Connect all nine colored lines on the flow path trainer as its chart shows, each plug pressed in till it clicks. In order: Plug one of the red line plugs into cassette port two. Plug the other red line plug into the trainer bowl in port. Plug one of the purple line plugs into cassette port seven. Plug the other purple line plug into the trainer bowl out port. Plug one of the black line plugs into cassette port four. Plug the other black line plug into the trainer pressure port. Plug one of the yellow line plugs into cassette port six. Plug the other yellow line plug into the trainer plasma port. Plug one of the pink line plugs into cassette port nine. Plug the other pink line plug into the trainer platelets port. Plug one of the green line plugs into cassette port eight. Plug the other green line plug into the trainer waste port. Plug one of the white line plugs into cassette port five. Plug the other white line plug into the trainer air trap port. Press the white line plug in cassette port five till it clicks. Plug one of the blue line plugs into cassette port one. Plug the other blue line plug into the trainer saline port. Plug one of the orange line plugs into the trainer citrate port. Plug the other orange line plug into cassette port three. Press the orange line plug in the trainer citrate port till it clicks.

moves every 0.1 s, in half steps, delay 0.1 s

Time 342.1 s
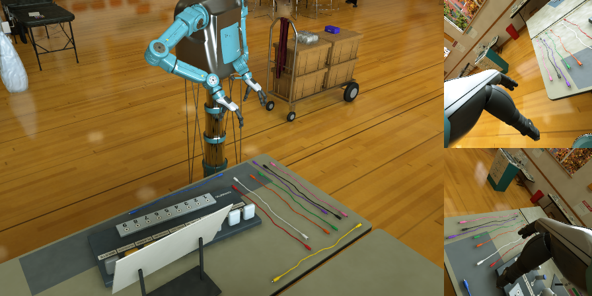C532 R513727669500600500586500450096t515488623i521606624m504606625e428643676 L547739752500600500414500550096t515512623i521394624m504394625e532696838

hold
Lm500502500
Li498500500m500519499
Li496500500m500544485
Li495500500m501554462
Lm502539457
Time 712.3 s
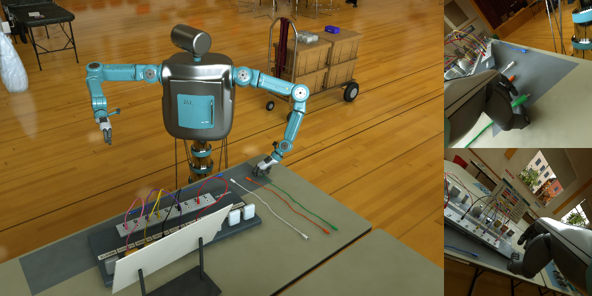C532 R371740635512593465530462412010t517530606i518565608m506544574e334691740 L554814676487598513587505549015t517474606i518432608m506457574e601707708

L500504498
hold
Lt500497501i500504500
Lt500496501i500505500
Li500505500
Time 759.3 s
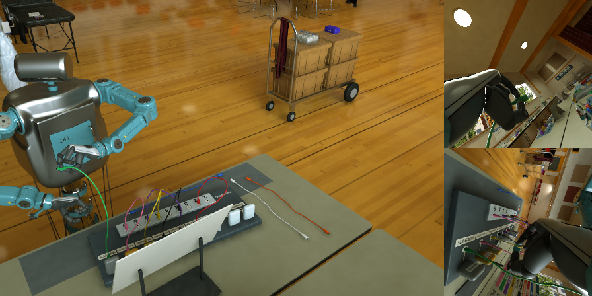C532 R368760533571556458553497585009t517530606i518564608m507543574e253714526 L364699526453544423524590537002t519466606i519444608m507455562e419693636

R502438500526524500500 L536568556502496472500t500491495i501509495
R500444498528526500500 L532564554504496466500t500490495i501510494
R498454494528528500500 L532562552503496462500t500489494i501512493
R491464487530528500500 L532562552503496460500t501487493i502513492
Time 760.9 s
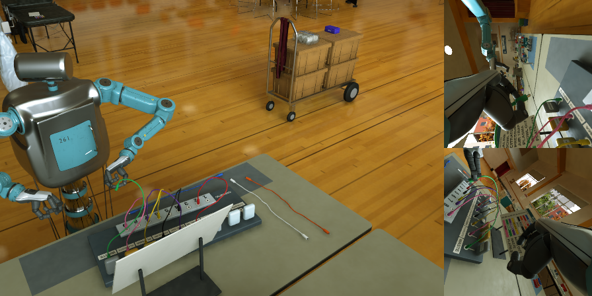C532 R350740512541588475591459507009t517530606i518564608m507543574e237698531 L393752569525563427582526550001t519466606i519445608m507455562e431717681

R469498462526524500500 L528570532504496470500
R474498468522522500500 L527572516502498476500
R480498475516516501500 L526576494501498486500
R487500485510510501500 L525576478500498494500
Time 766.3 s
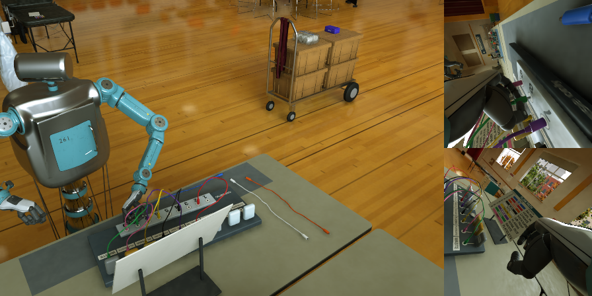C532 R341740502536593489589463474009t517530606i518564608m507543574e234691533 L409797565545557431584499554002t518466606i519444609m507455562e421735673

hold
L500506504t502493497
L500508504t502492496i501510494
L500508504t502490495i502511493
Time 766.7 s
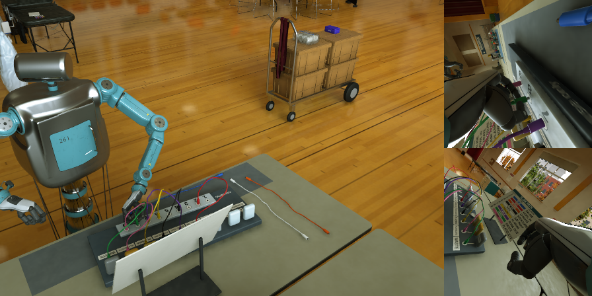C532 R341740502536593489589463474009t517530606i518564608m507543574e234691533 L409798566545557431584499554002t518466606i519444609m507455562e420736673

L502508502t502489494i502512492
Lt502488494i500514491
L508508501498500498500t503486493i497516489
L504504498i501516490
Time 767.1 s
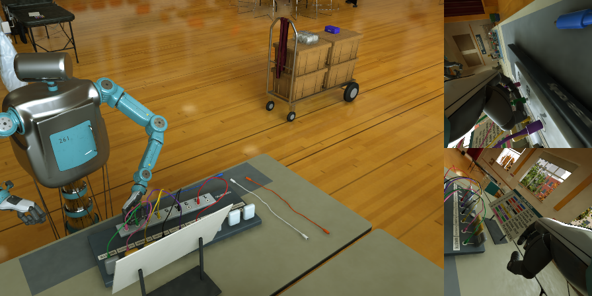C532 R341740502536593489589463473009t517530606i518564608m507543574e234692533 L409798566545557431584499554002t517466606i519443609m507455562e420736674

L502504498i503515490
Lt504486492
hold
hold
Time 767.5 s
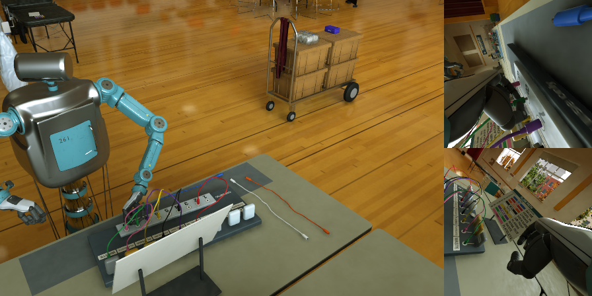C532 R341740502536593489589463474009t517530606i518564608m507543574e234692533 L409798566545556430584500554002t518466606i518444609m507455562e419737674

hold
hold
L500506500t503484491i504517489m500500501
L498508502t504480488i505520486
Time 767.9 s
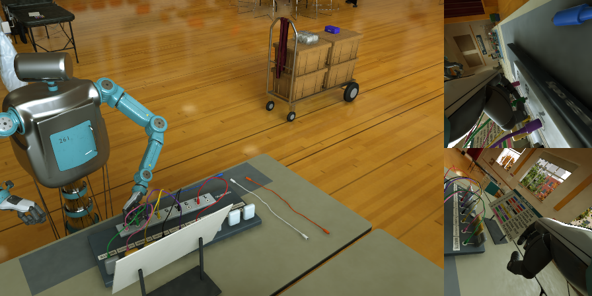C532 R341740502536593489589463474009t517530606i518564608m507543574e234692533 L409798566545556430584500554002t518466606i518444609m507455562e420737674

L500512504t504480487i505520485
L500516506
L500516506
L502516506
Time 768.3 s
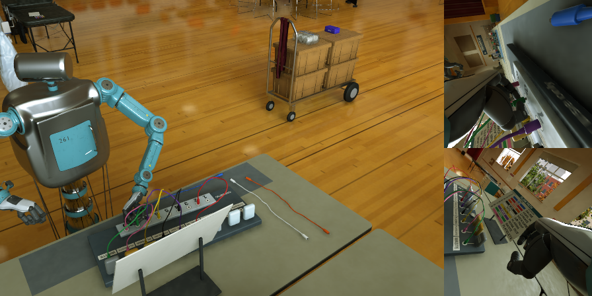C532 R341740502536593489589463473009t517530606i518564608m507543574e234691533 L409799566545555430584500554002t518466606i518444609m507455563e419737674

hold
L504516506
L502518506
L502522506
L502524506
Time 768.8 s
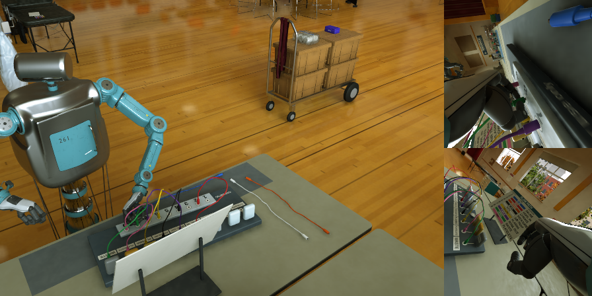C532 R341740502536593489589463474009t517530606i518564608m507543574e234692533 L409799566545555430584500554002t518466606i518444609m507455563e419738674

L502518506
hold
hold
L502508504
L500498502t503484491i504516489
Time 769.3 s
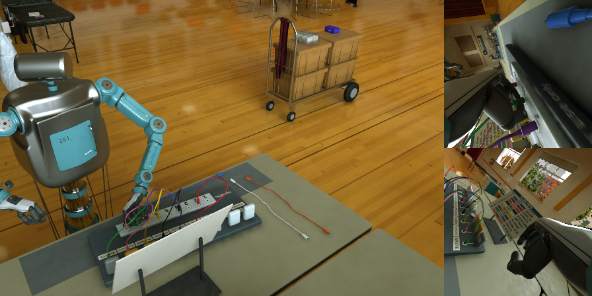C532 R341740502536593489589463474009t517530606i518564608m507543574e234692533 L409800566545555430584500554002t518466606i518444609m507455563e418738674

Lt501494497i501506497
L500498502t500501500i500499500
Lt500502500
L500498500t500503500i500498500
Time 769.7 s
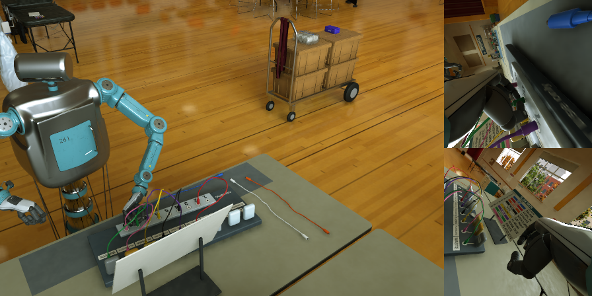C532 R341740502536593489589463473009t517530606i518564608m507543574e234692533 L409800566545556430584500554002t518466606i518443609m507455563e419738674

Lt500503500i500498500
Li500497500
Lt500499500
Li500497499m500501504
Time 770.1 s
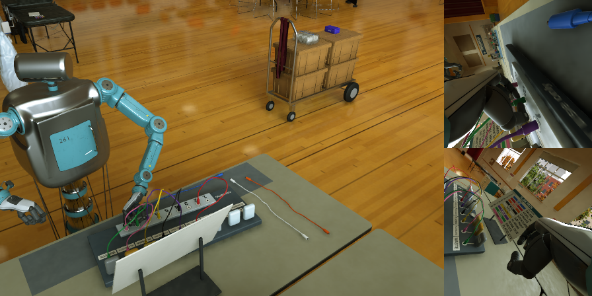C532 R341740502536593489589463474009t517530606i518564608m507543574e234691533 L409800566545556430584499554007t518469606i518440609m507455563e419738674

L498498504m500502507
L493496511i500499499m500502508
L485488521m500500506
L480478531m500500504
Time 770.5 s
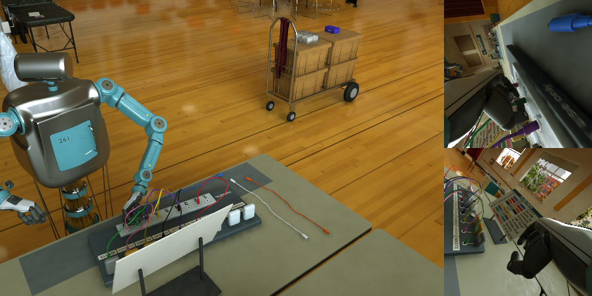C532 R341740502536593489589463473009t517530606i518564608m507543574e234691533 L408799567545556430584499554006t518468606i518438608m507457570e419738675

L477462540
L475446542
L477428538
L478412530
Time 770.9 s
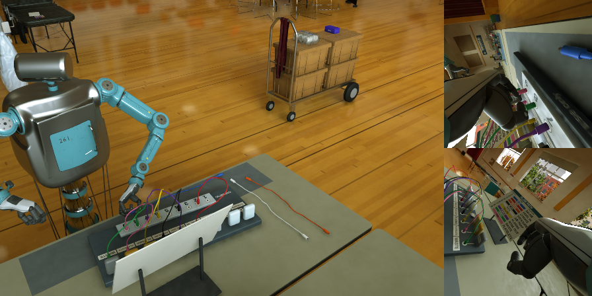C532 R341740502536593489589463474009t517530606i518564608m507543574e234691533 L404792575545556431584499554006t518468606i518438608m507457574e421736684

L484406523
L487408519
L491430513
L492454507
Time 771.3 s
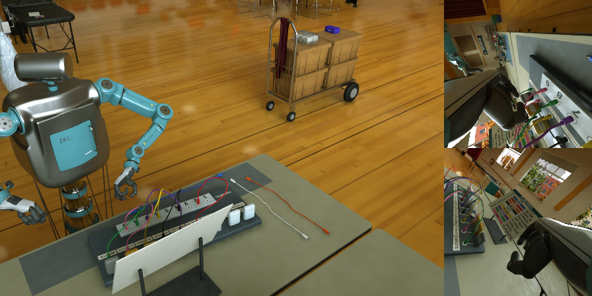C532 R341740502536593489589463474009t517530606i518564608m507543574e234691533 L400775580545556430584499554006t518468606i518438608m507457574e426727690

L496478502
hold
hold
hold
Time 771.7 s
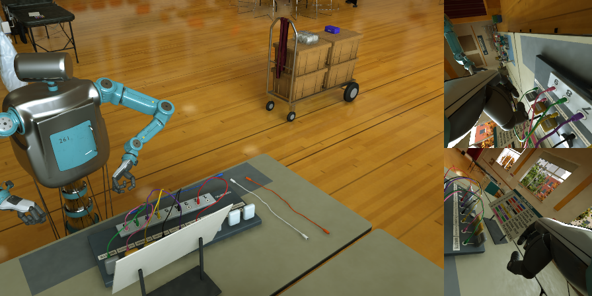C532 R341740502536593489589463473009t517530606i518564608m507543574e234691533 L399766581545556430584499554006t518468606i518438608m507457574e428723690

R501500510 L500490500
R500500524502498500500 L502474498
R497498542502494504500 L504450496500498502500
R498498558503488508500t500497500i499503500 L506432496500496504500
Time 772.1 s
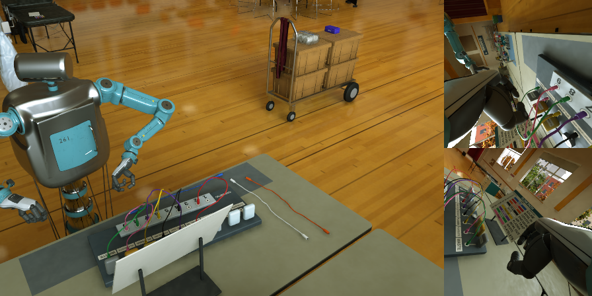C532 R341740504536593490589463474009t517530606i518564608m507543574e234691533 L399764581545556430584500554006t518468606i518438608m507457574e429722690

R499496566505480514500t500496500i499504499 L508418493499492508500
R499496570509474517500 L512416495499486514500
R499496572509470519500i500501500 L520428501499480520500
R501496572509468521500 L533448510498476524500
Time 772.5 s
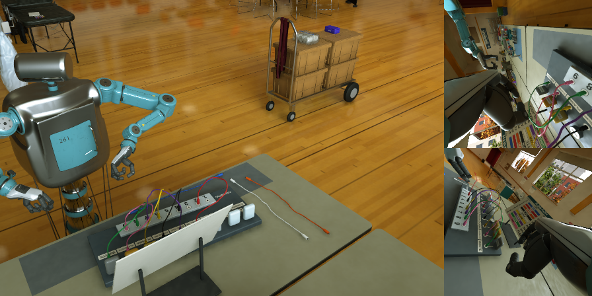C532 R340739520526596499596474487015t517526606i517568607m507543574e233689534 L401746580546559434579506561006t518468606i518438608m507457574e432714689

R501494572509466521500 L548470523498472526500
R501496570509466521500 L558484534498472528500
R501496570509468521500 L561492544498472528500
R501496568509470521500e549544477 L561496548498472528500
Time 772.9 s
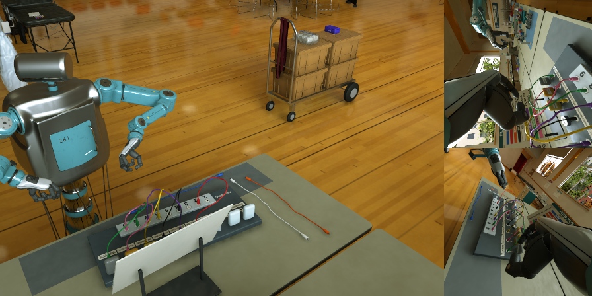C532 R339739533512599508599487507015t517526606i517568608m507543574e238696530 L410741585546566441566520573006t518468606i518438608m507457574e431712697

R500498562509472519500 L562498550500472526500
R500498554507474518500 L562498550500472526500
R501498538505482514500 L560498552498472528500
R500500524503490508500 L558496554498472528500
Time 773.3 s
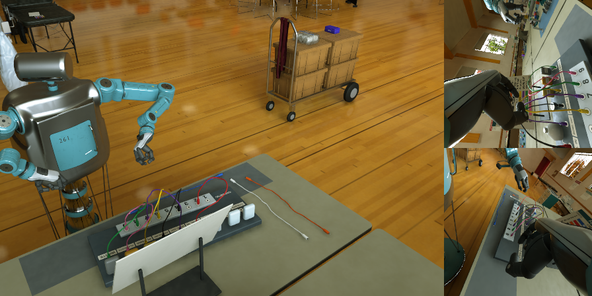C532 R338738548494599515596501528015t517526606i517568608m507543574e248705526 L424740597542576450541533585006t518468606i518438608m507457574e428708710

R501500512502496504500 L554496556498472526500
R500500504 L552498557500472526500
L552498557500472528500
L552498555498472528500
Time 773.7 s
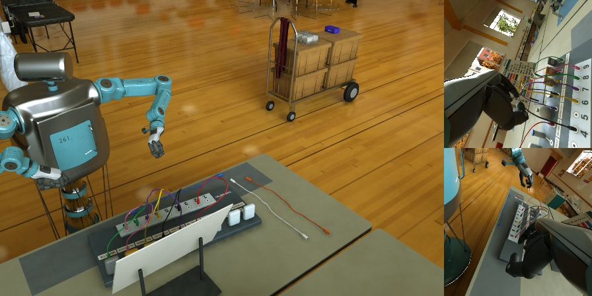C532 R338738550491598516595503531015t517526606i517568608m507543574e251707525 L435740609535583457516540590006t518468606i518438608m507457574e424703722

L552498555498474526500
L552498557500474526500
L554496554500472526500
L556496552500472526500
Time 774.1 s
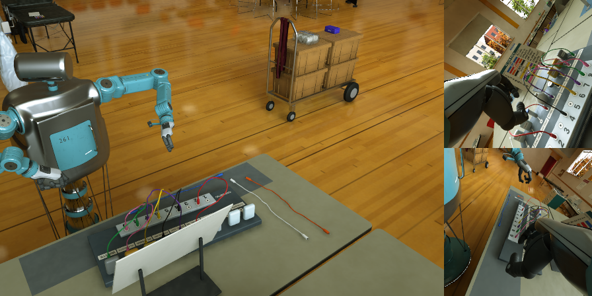C532 R338738550491598516595503531015t517526606i517568608m507543574e251707525 L444740620527588462493542591006t518468606i518438608m507457574e418696731

L551498547498476526500
L545498541500478522500
L532500530501484514500
L521500517501490508500
